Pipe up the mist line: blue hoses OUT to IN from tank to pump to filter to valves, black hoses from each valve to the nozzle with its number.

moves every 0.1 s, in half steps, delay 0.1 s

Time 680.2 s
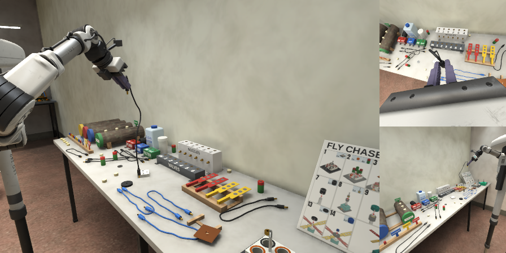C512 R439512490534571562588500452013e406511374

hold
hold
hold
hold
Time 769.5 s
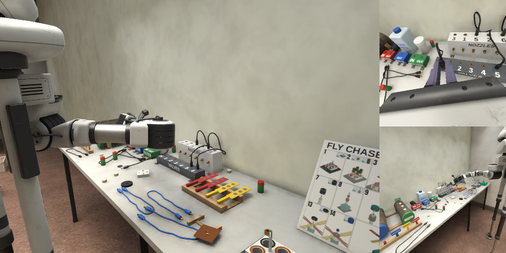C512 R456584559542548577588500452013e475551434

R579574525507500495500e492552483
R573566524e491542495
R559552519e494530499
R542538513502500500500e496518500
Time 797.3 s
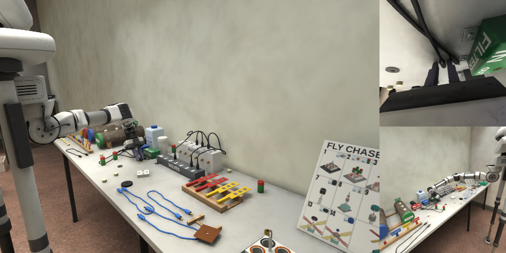C512 R423623591536584459576500566021e419544532

hold
hold
hold
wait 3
R504480496
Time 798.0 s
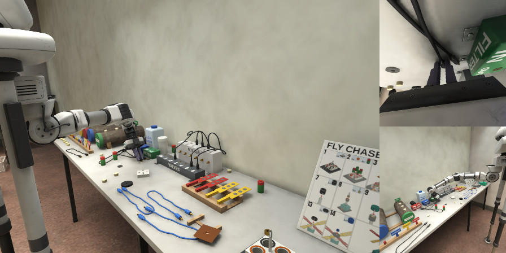C512 R422623591536584459576500566013e419544532

R509458489
R513434474e537448472
R517422458502502502500e552438460
R518412446507506507500e566430442
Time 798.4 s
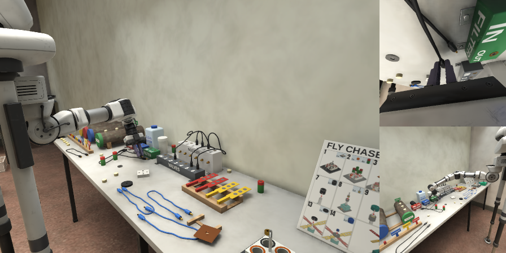C512 R425612586536584460575499566013e425535526

R518408444512512513500e572430423
R509410453518516516500e565436420
R502412468524520519500e556446423
R494416485526522519500e544456428
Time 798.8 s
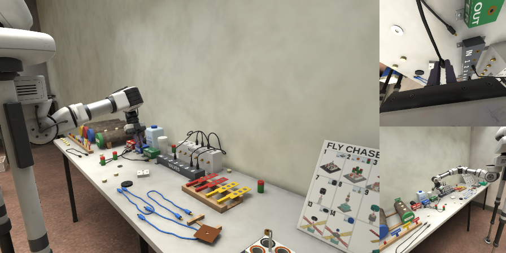C512 R427594577524592468582499558013e439522511

R489420495528524519500e535466438
R484424504528524517500e526468447
R485424508528524517500e522470449
R485424510530522515500e519472452
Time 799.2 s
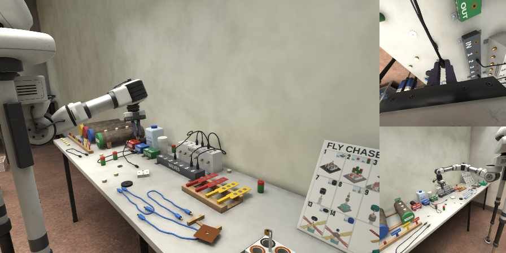C512 R424578577508598484590500544013e444515500

R487426510530524513500e516472450
R485426508530524513500
R485426508532524512500
R487426510531522508500e519500456
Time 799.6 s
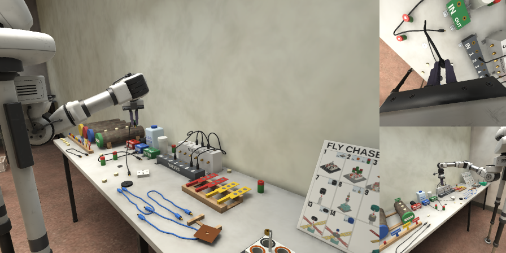C512 R421563579499600505596500528013e448511489

R491426509531524508500e519506458
R491426509533524506500
R491424507533524504500
R491422507533522504500
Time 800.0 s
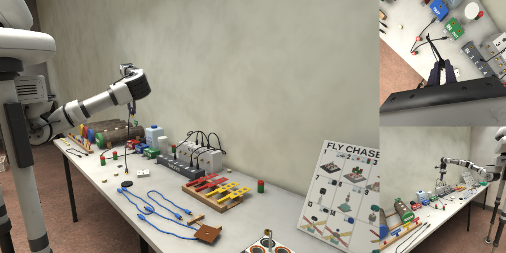C512 R419548580497596527599499512013e451510481

R493424509533522504500e509504473
R495426509532524502500e509504473
R493426507532524500500
R493422507534524496500e499484474
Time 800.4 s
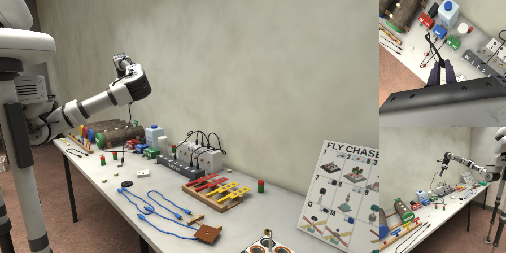C512 R418532582502588548600500495013e452509475

R491422505534524496500e501496488
R490418503530526497500e498494498
R485416494528528495500e495490507
R473428461519530494500e495492507
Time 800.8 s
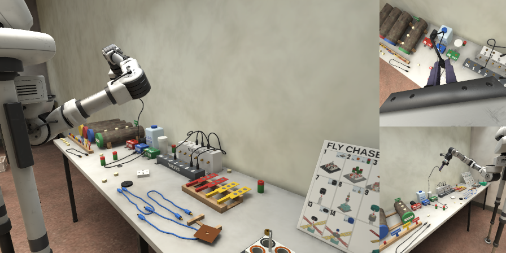C512 R416516582515575564597500477013e451507473

R463450428514532496500e498492496
R461476406506532497500
R460496398502528498500
R460510396500520500500
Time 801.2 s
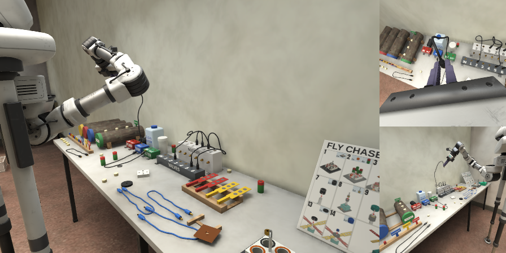C512 R408509565531570564590500457013e451503470

R462512402498512500500e499486456
R470510417498506500500e500490462
R475508437e499494474
R486506465
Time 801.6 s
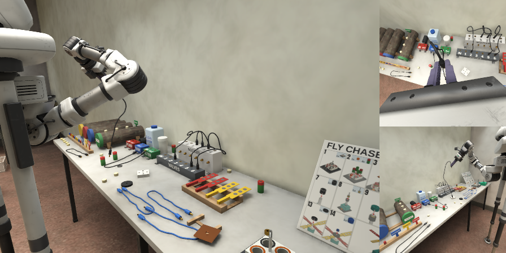C512 R402511548535570563588500452013e451502463

hold
hold
R500502500
hold
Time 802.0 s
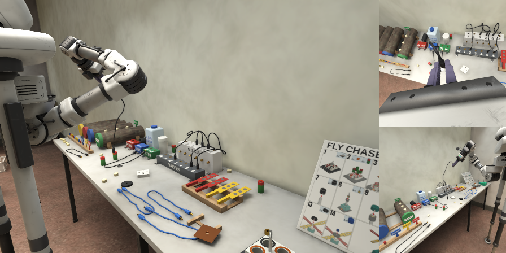C512 R401511547534570562588500452013e451502462

hold
hold
hold
hold
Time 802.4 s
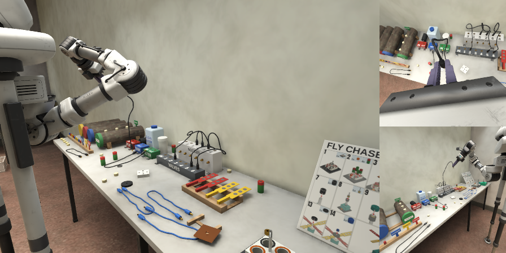C512 R401511547534570562588500452013e451502462

hold
hold
hold
hold
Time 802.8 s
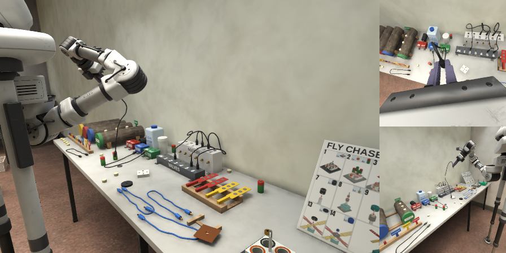C512 R401511547534570562588500452013e451502462

hold
hold
hold
hold
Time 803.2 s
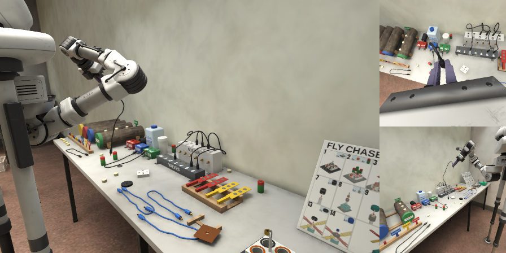C512 R401511547534570562588500452013e451502462

hold
hold
hold
hold
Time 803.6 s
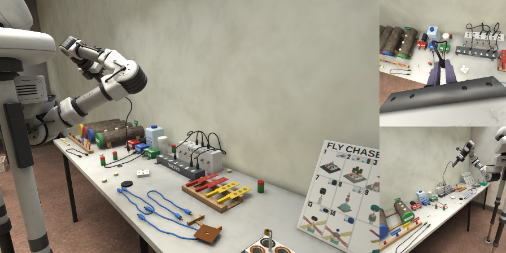C512 R401511547534570562588500452013e451502462

hold
hold
hold
hold
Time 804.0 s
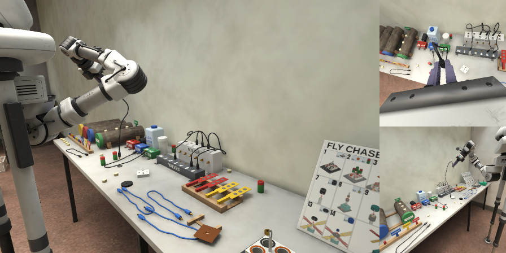C512 R401511547534570562588500452013e451502462

hold
hold
hold
hold
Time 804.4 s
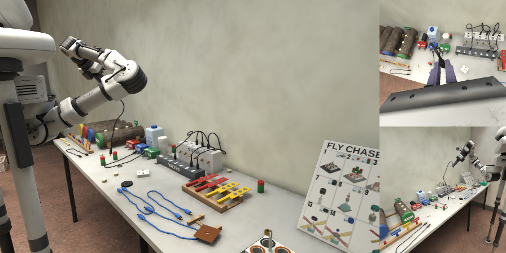C512 R401511547534570562588500452013e451502462

hold
hold
hold
hold
